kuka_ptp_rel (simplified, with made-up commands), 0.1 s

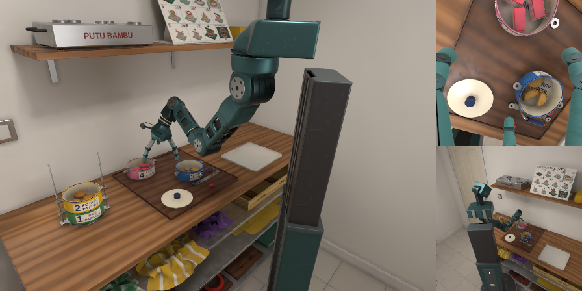R joints 44 34 83 42 -107 91, 492 -304 182, 16 -15 -98, -55 -83 4, 148, tips 0 -85 153, 73 42 153, -73 42 153. Torso joints 805. Base. Camera 51 786 760, 14 -90 -42, -99 -17 4

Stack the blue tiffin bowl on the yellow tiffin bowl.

PTP_REL {A1 2.32, A2 -0.04, A3 -2.23, A4 -0.44, A5 -0.69, A6 -5.48}
